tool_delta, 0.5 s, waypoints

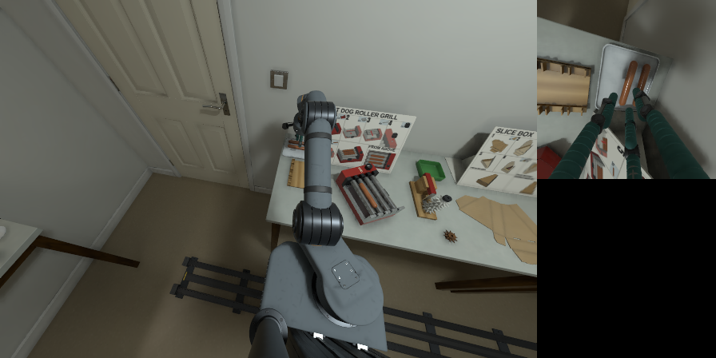R 180 724 717, 8 96 27, -71 -14 70, 36. Base. Camera 1676, 0 84 54, 100 0 0

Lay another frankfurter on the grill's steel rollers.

R500511538498499496500 B500500500
